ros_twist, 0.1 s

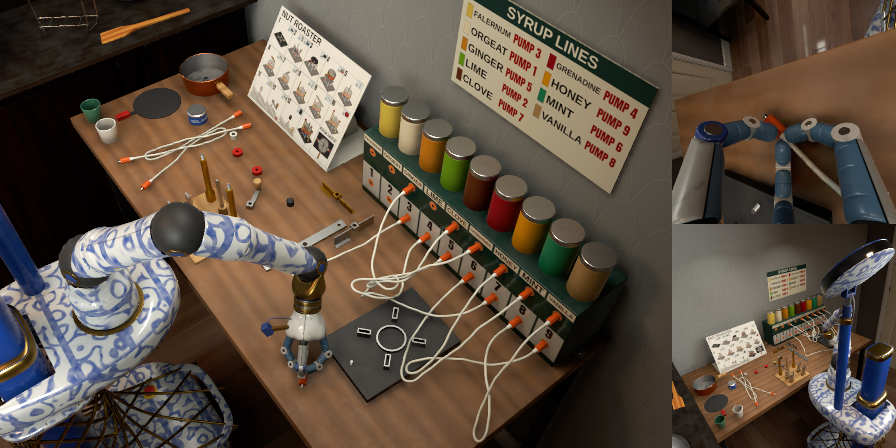R 336 -382 9, -39 -43 -82, 54 61 -58, 9, tips 0 -16 132, 9 5 133, -10 5 133. Base. Camera -15 -992 1324, 38 53 -76, 81 -59 0

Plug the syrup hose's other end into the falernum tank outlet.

twist: {linear: {x: 0.004, y: 0.002, z: 0.045}, angular: {x: 0.00, y: 0.00, z: 0.00}}
gripper: {position: 0.000}
thumb: {thumb_x: 0.000, thumb_y: 0.012, thumb_z: -0.005}
index: {index_x: -0.005, index_y: -0.009, index_z: -0.004}
middle: {middle_x: 0.015, middle_y: -0.003, middle_z: -0.004}
cmd_vel: {linear: {x: 0.000, y: 0.000}, angular: {z: 0.00}}
